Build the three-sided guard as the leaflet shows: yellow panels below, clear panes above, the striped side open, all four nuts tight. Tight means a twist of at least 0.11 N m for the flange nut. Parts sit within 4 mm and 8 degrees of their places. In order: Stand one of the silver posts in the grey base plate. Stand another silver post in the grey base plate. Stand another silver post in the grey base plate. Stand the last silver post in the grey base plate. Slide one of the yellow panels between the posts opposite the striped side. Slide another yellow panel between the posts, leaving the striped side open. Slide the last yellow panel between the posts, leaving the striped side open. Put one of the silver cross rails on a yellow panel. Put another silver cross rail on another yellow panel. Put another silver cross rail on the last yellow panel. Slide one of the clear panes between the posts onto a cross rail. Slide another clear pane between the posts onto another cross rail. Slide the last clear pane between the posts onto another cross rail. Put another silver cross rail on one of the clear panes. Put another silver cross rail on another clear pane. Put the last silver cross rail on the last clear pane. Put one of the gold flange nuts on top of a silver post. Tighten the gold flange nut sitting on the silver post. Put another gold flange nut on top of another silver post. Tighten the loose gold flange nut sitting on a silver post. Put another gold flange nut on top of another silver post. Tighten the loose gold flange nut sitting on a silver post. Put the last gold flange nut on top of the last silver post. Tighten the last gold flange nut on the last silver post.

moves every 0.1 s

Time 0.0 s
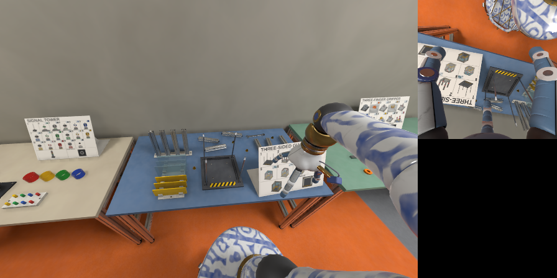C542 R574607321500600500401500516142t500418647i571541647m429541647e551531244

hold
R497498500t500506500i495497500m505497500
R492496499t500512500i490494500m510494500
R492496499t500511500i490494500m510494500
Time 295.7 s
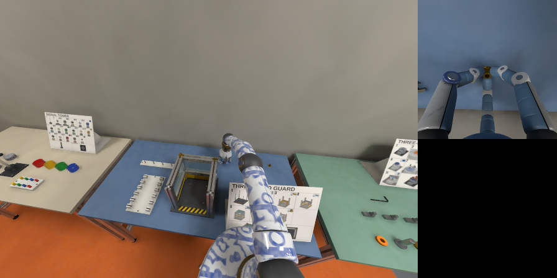C542 R527706418496600508413492548010t500486647i511507648m489506648e541612339

Rt500505497i493495495m508495495
R500501500t500510494i487492491m514492491
R500495500t500513493i483490489m517490489
R500489500i484491490
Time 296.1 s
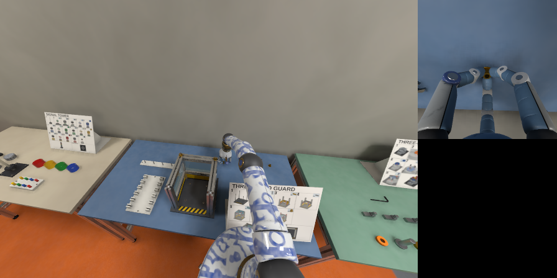C542 R527706418495600508413492548007t500487646i510506646m491505646e541611339

R500485500
R500486499
R500490499
R500496500
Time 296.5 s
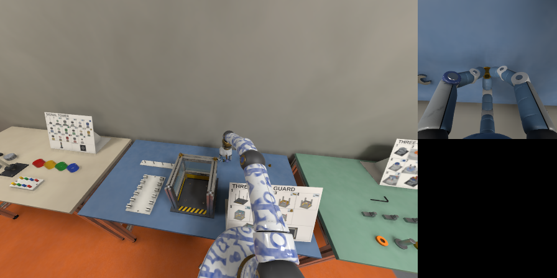C542 R527701418495600508413492548007t500487646i510506646m491505646e542607339

hold
hold
R500486500500496500500
R500471500500492500500
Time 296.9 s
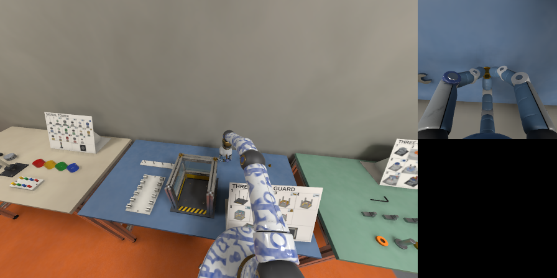C542 R527699418495600508412492546007t500487646i510506646m491505646e542606338

R500457499499488500500
R500449499499484500500
R499445498499480500500
R497444496499477500500
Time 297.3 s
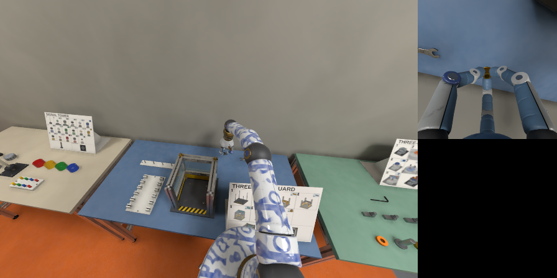C542 R527678418494600506404492526007t500487646i510506646m491505646e544594336

R494446493499474500500
R490448489499471500500
R486455484499469499500
R483462480499468499500
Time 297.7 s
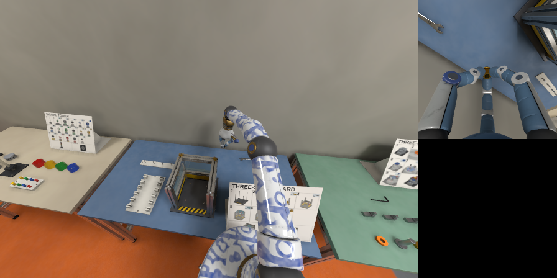C542 R523657413492600503401493485007t500487646i510506646m491505646e544583333

R480468478499467500500e502477489
R478474476499468500500e503479490
R476480474499468500500
R474483472499468500500
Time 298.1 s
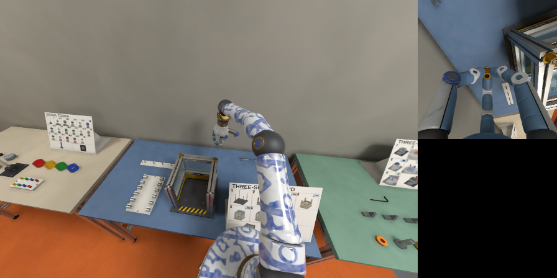C542 R514646403493600499419493441007t500487646i510506646m491505646e545573328

R473487470499468500500
R471490469500468500500
R470493468500468499500
R470494467499468499500
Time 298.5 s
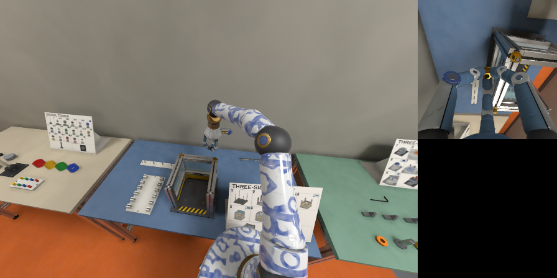C542 R502641390495600496456494411007t500487646i510506646m491505646e543565323

R470494467499468500500
R469494467499468500500
R469494466499469500500
R468494466500469500500
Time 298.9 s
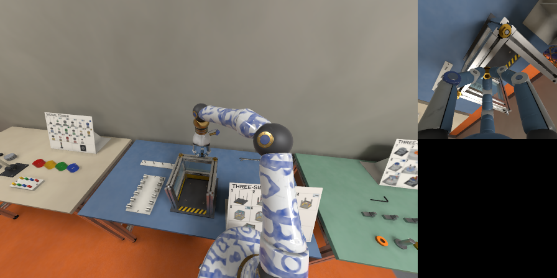C542 R489639376499600494501494400007t500487646i510506646m491505646e541560319

R468494465500468500500m516492491
R467493463499468500500
R466493462499468500500
R465494462500468500500
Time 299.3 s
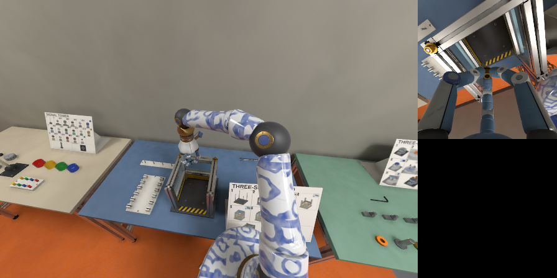C542 R474636360502600494547494412007t500487646i511506646m491506647e536557316

R464494461500470500500
R463495459500471500500
R463500459500473500500
R465505462499476500500
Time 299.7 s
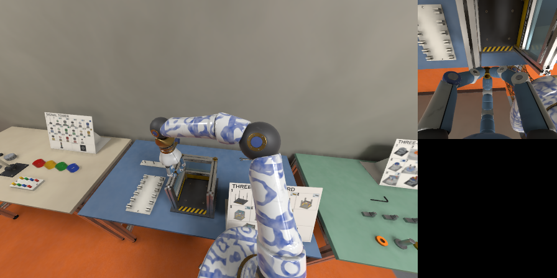C542 R459635344505600496580494440007t500487646i511506646m491506647e528556314

R476513474499482500500
R487517486500488501500
R496513494500494501500
R499505498
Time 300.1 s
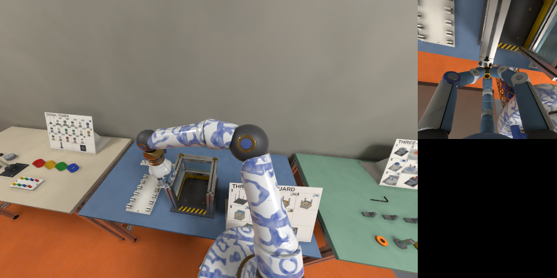C542 R452640336506600497590494457007t500487646i511506646m491506647e524558315

hold
hold
hold
hold
R499501500
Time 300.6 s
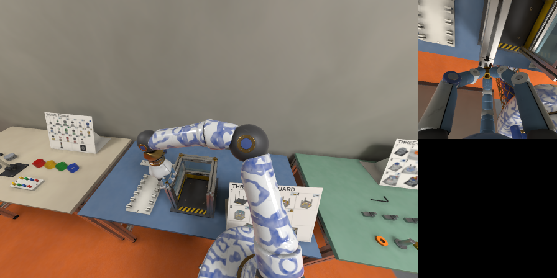C542 R452640336505600497590494457007t500487646i511506646m491506647e524558315

R499503500
R499506500
R500507500
R500506500
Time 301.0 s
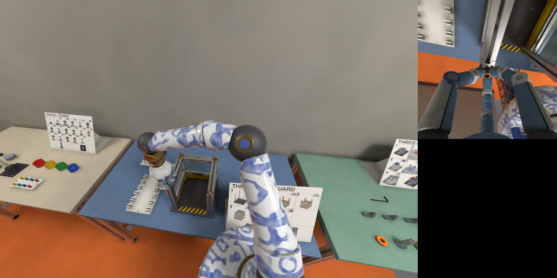C542 R451643336505600497590494457007t500487646i511506646m491506647e523559316

R500505500
R500504500
R500503500i483491489m515491490
hold
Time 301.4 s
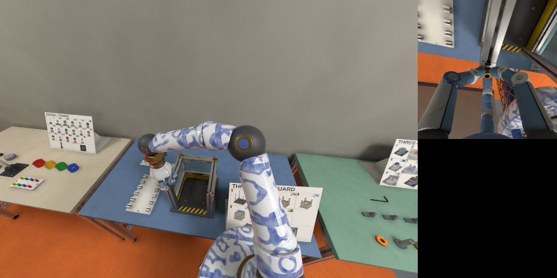C542 R451645336505600497590494457007t500487646i510506646m491506647e523560316

hold
hold
R500501500
R500503499500500499500
R500504499
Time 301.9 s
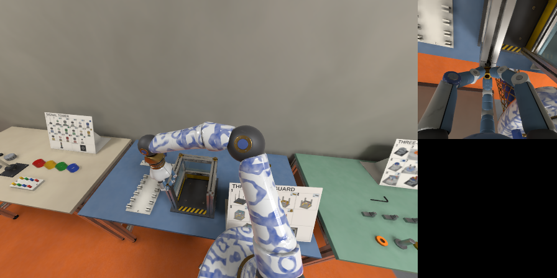C542 R451646336506600497590493457007t500487646i510507646m491506647e522560316

R500503500
R500502500501500503500
R501501499503504505500
R501501499503523504500e507492493
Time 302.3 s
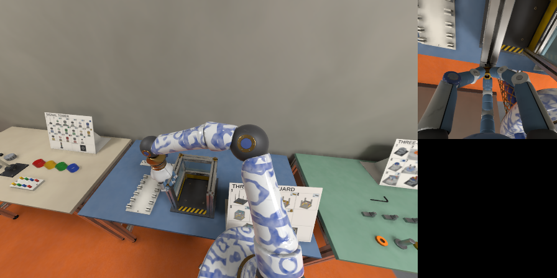C542 R451646336502600499587498451007t500487646i511506646m491506646e524559316

R500501500502543502500
R500501500501554500500
R500501500500557500500
R500501500500557500500
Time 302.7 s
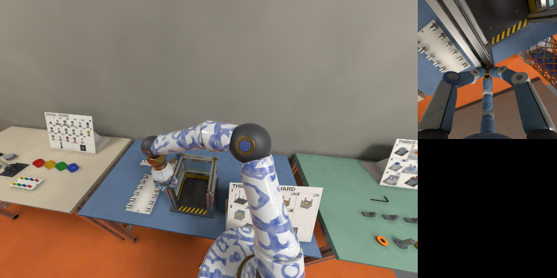C542 R451645336500600499528499404008t500487646i511506646m491506646e523554311

R500501500501556500500
R500501501501556499500
R500501501500556499500
R500501500500556499500
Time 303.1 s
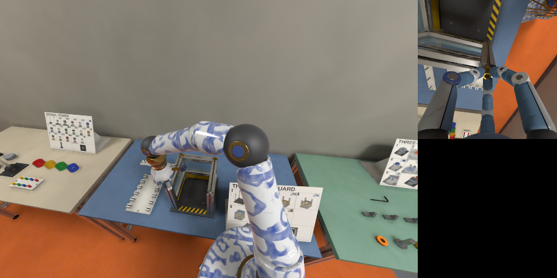C542 R451645336501600499448500414008t500487646i511506646m491506646e519551305

R501500500501557499500
R501500500501556499500
R501501500500555500500
R501501500500556500500
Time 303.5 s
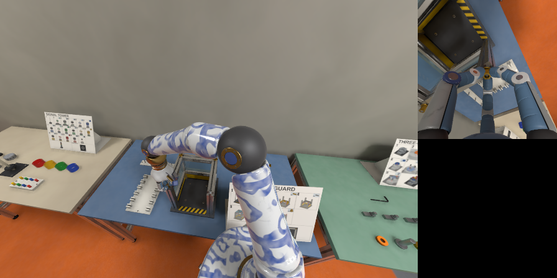C542 R451645336500600499402500480008t500487646i511506646m491506646e515548300

R501500499500556499500
R501500499500556499500
R501500499500556499500m515489490
R501500499500556499500
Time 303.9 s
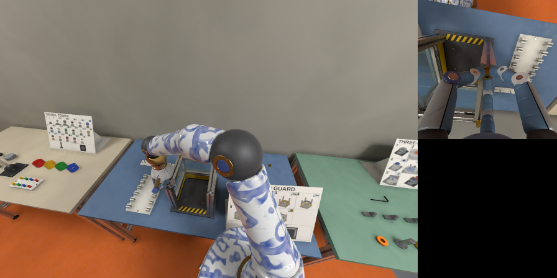C542 R451645336501600500419501559008t500487646i510507646m491506646e512547295

R501500499500556499500
R501500498500556499500
R500500498500556499500
R500500498500556499500
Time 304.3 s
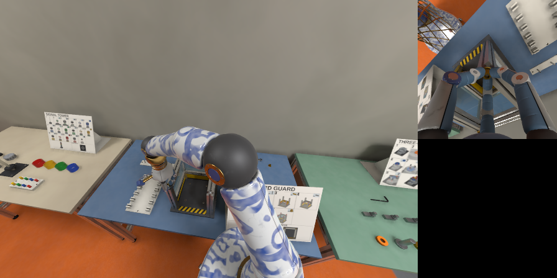C542 R452645336501600500488500599008t500487646i510507646m490506647e508546291

R500500498500555500500
R500500498500556500500
R500500498500556499500
R499500498500556499500
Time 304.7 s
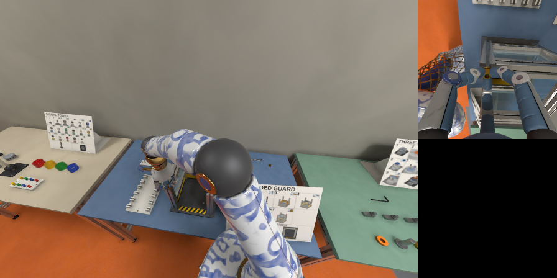C542 R452645336501600500565499576008t500487646i510507646m490506647e505546287

R499500498500556500500
R499500498500556500500
R499500498500556500500t500509496i487493493m512492493
R499500499500556499500t500503499i495498498m504497498
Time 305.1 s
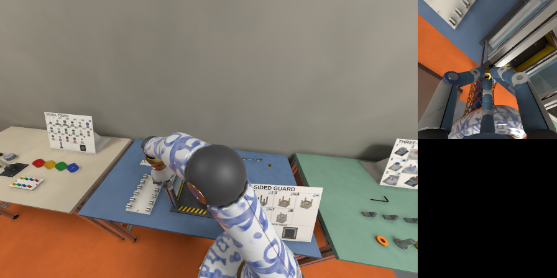C542 R452645336501600500600499503008t500487646i511507647m491506647e502546284

R499500499500552499500t500499500i500501500m499500500
R499501499500533500500t500499500i501501500m499501500
Rt500498500i501501500m498501500
Rt500497500i501501500m498501500
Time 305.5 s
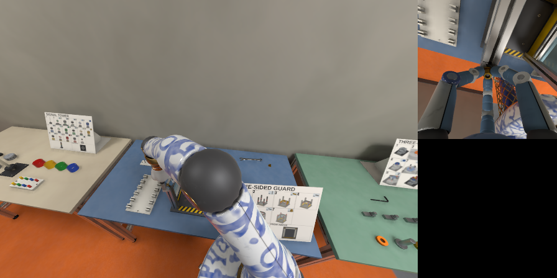C542 R452646336501600499593499464012t500485646i513508647m489507647e500546282

Rt500496500i502502500m497502500
Rt500498500i503502500
Ri502502499m498501500
R500499500500498500500
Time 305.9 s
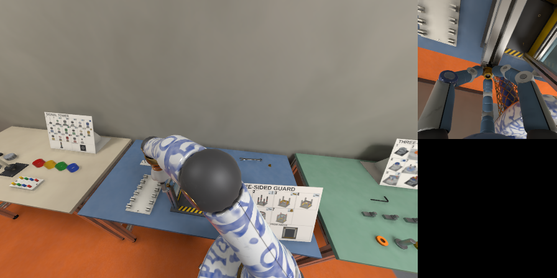C542 R452646336501600499594499465018t500483646i515510646m486509647e500546282

R500498500500480500500i501500500m498501500
R501496501500458500500t500499500
R501497501500446500500m498500500
R501499500500444500500
